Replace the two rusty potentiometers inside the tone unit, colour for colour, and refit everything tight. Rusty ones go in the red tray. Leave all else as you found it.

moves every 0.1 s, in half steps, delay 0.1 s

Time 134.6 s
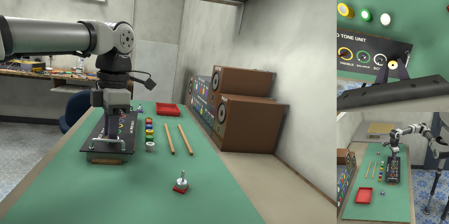C516 R472552363500600500559500419024e415504293

R500500500502386501500
R500500500502386501500
R500500500500386503500e500498500
R500500500500386503500e499486502
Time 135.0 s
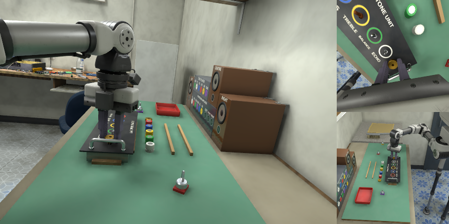C516 R472551363501600500599499490024e415506293

R500498500499386502500
R500498500499386502500e503500502
R500500500500386503500e499486502
R500500500500386503500
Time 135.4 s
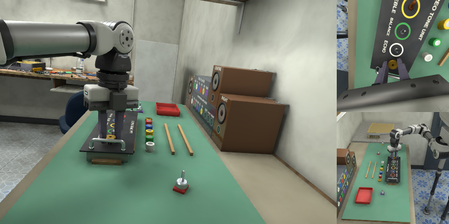C516 R472551363501600500574500567024e415506293

R500498500499386502500
R500498500499386502500e500494500
R500498500499386502500e499484502
R500498500499392502500
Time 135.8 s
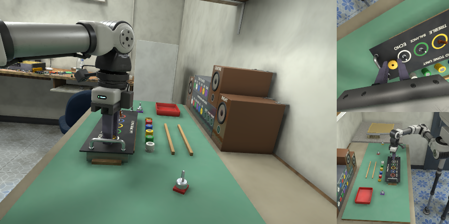C516 R472551364500600500500500600024e415506293

R500498500499404502500
R500500500500430500500
R500500500500466500500
hold
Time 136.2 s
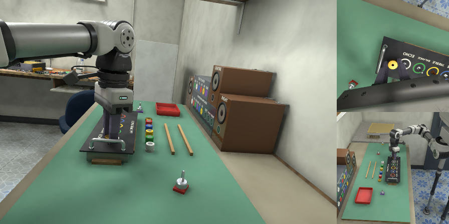C516 R472551364500600500437500578024e416507293

hold
hold
R500500500500500500510
R500500500500500500504
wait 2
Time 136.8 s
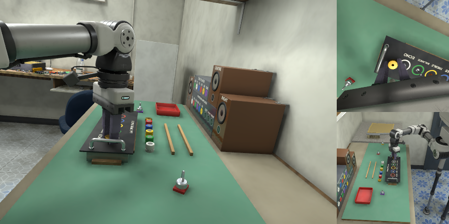C516 R472551363500600500434500575024e416508293

hold
hold
R500500500500518500500
R500500500500550500500
R500500500500580500500
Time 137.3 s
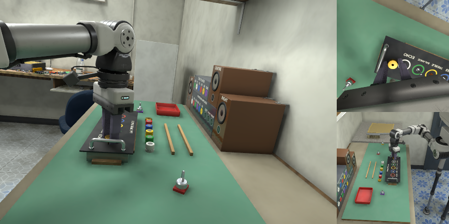C516 R472551364500600500438500578028e416507293

R500500500500600500500
R500500500501610498500
R498500499500614500500
R500500500500614500500
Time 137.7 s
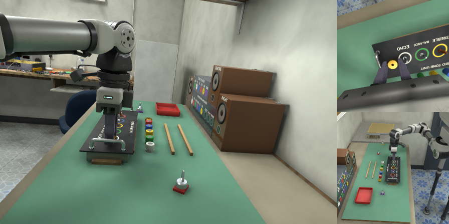C516 R472551364500600500501500600028e415503293

R500500500498614499500
R500500500498612499500
R499500502500612500500
R500500500501614498500
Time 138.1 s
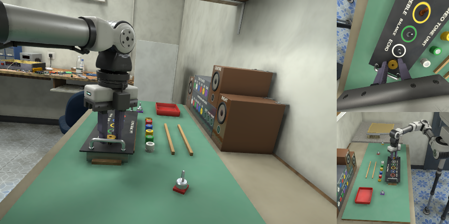C516 R472551363500600499575500566028e413496294

R500500500500614497500
R500500500498614499500
R500500500500614500500e498488503
R500500500500606500500
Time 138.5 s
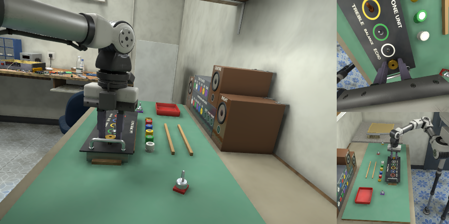C516 R472551364500600499599500489028e411488296

R500500500500594500500e497494500
R500500500498568499500e500504497
R500500500501532498500
R500500500500508500500
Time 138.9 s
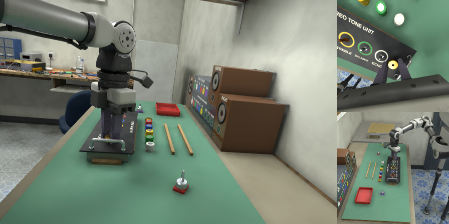C516 R472551364500600500571500429028e411488296

hold
hold
R500500500500500500471
hold
hold
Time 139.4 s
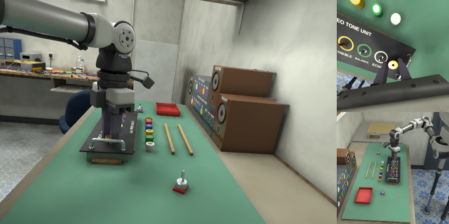C516 R472551364500600500568500427028e411488296

hold
hold
hold
R500500500500480500500
